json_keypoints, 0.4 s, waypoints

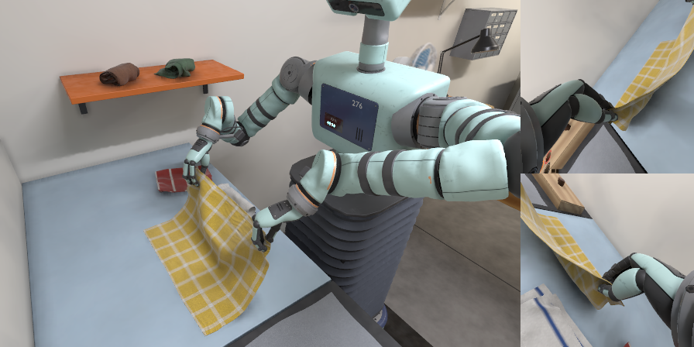R 458 -165 937, 7 10 -99, 95 30 10, 0, tips 13 36 103, 17 47 104, 4 47 104. L 451 134 953, 9 -8 -99, -96 27 -10, 0, tips 12 -33 106, 17 -42 105, 4 -40 106. Base. Camera 731 502 1414, -49 -69 -53, -82 57 3
{"right": {"points": [449.1, -177.1, 1055.6, 448.6, -168.3, 935.5, 467.5, -162.3, 937.5], "thumb": [13.0, 36.2, 102.6], "index": [17.1, 47.1, 104.5], "middle": [3.7, 46.8, 103.6]}, "left": {"points": [440.8, 143.4, 1072.3, 441.6, 136.3, 952.1, 460.7, 130.9, 954.2], "thumb": [11.9, -33.3, 105.6], "index": [16.7, -41.9, 105.3], "middle": [3.7, -39.6, 105.9]}, "base": [0.0, 0.0, 0.000]}

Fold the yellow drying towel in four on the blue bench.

{"right": {"points": [438.8, -176.9, 1048.0, 437.4, -168.0, 927.9, 456.4, -162.0, 929.8], "thumb": [13.7, 42.0, 100.5], "index": [17.6, 42.1, 102.1], "middle": [3.7, 46.6, 103.7]}, "left": {"points": [431.0, 142.6, 1065.2, 429.1, 136.4, 945.0, 448.3, 131.0, 946.6], "thumb": [13.6, -49.3, 100.1], "index": [16.4, -32.2, 101.5], "middle": [4.1, -34.7, 102.9]}, "base": [-0.2, -0.1, 0.000]}
